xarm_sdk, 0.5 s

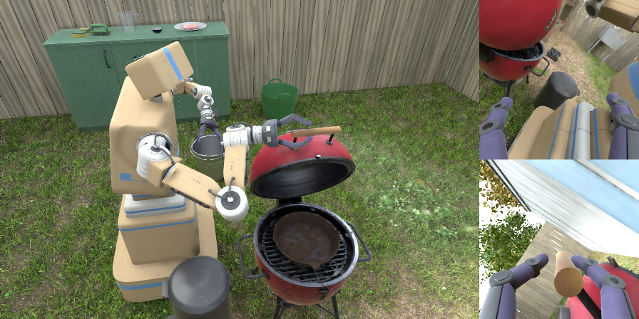R 569 -287 951, 95 -28 16, 0 -52 -86, 30, tips 0 -23 146, 0 24 147. L 276 82 688, 3 -92 -40, -80 -26 54, 126, tips 0 75 146, 0 -74 147. Camera 219 -1079 1478, 13 78 -61, 99 -16 -1
right.set_servo_cartesian([569.3, -287.0, 951.2, -79.1, -29.2, -111.7])
right.set_gripper_position(204)
right.move_thumb(0.0, -22.7, 146.2)
right.move_index(0.0, 24.1, 147.4)
left.set_servo_cartesian([275.9, 81.7, 687.6, 126.5, -47.9, -27.1])
left.set_gripper_position(850)
left.move_thumb(0.0, 74.6, 146.0)
left.move_index(0.0, -74.1, 146.5)

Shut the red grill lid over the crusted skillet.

right.set_servo_cartesian([569.5, -354.8, 929.4, -86.6, -9.5, -109.1])
right.set_gripper_position(121)
right.move_thumb(0.0, -23.3, 146.1)
right.move_index(0.0, 20.3, 146.3)
left.set_servo_cartesian([275.9, 81.7, 687.6, 126.4, -47.9, -27.1])
